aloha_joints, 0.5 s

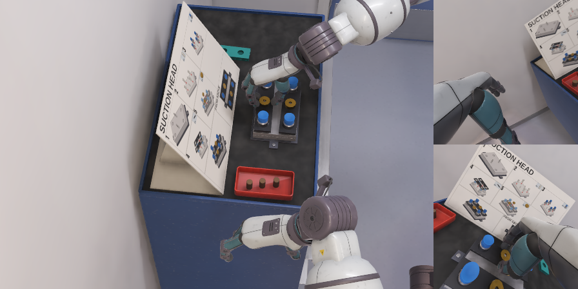R joints 14 113 35 119 84 -61 51, 691 -370 1031, 3 -1 -100, 100 -4 3, 29, tips 21 33 153, 33 83 154, 9 82 154. L joints 146 46 -74 116 80 -97 67, 682 124 1140, 0 0 -100, -100 0 0, 119, tips 22 14 152, 30 -130 154, 6 -130 154. Torso joints 268. Base. Camera 709 729 2489, 6 -54 -84, -100 -8 -2
[2.542, 0.811, -1.298, 2.020, 1.393, -1.700, 1.169, 1.00, 0.022, 0.014, 0.152, 0.030, -0.130, 0.154, 0.006, -0.130, 0.154, 0.239, 1.968, 0.603, 2.083, 1.462, -1.063, 0.883, 0.24, 0.021, 0.033, 0.153, 0.033, 0.083, 0.154, 0.009, 0.082, 0.154, 0.268, 0.000, 0.000, 0.000]

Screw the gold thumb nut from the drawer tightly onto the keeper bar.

[2.542, 0.811, -1.298, 2.020, 1.393, -1.700, 1.169, 1.00, 0.022, 0.014, 0.152, 0.030, -0.130, 0.154, 0.006, -0.130, 0.154, 0.240, 1.967, 0.603, 2.083, 1.462, -1.064, 0.882, 0.17, 0.021, 0.038, 0.153, 0.033, 0.079, 0.154, 0.009, 0.078, 0.154, 0.268, 0.000, 0.000, 0.000]
